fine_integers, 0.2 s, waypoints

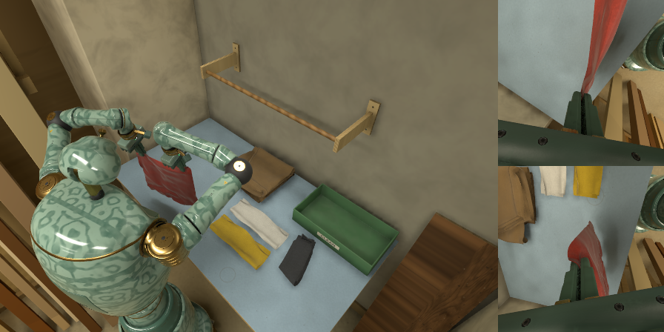R 391 -33 320, 20 0 -98, -98 3 -20, 2. L 390 178 320, 21 1 -98, -98 0 -21, 3. Base. Camera -230 -671 1158, 62 34 -70, 45 -89 -2
39140,-3338,32013,-20812,21432,-2144,238,38976,17842,31981,-21127,21048,-2113,293,0,0,0

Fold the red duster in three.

38196,-3330,31773,-20380,21951,-1903,429,38023,17851,31736,-21167,21093,-2003,0,0,1,-1
